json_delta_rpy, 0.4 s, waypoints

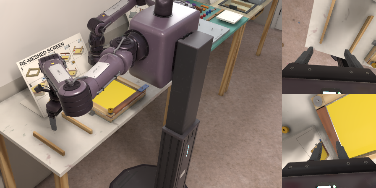R 450 -40 103, 0 0 -100, -95 32 0, 39. L 268 388 166, 0 0 -100, 26 -97 0, 90. Base. Camera -576 1069 1131, 44 -66 -61, -80 -59 7

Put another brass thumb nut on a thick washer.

{"right": {"position": {"x": 7.0, "y": -94.1, "z": 0.0}, "rotation": {"roll": -0.2, "pitch": -0.3, "yaw": 31.9}}, "left": {"position": {"x": 0.4, "y": -0.2, "z": 0.2}, "rotation": {"roll": 0.3, "pitch": -0.1, "yaw": 0.1}}, "base": {"forward": 0.1, "left": -0.1, "turn_left": 0.0}}
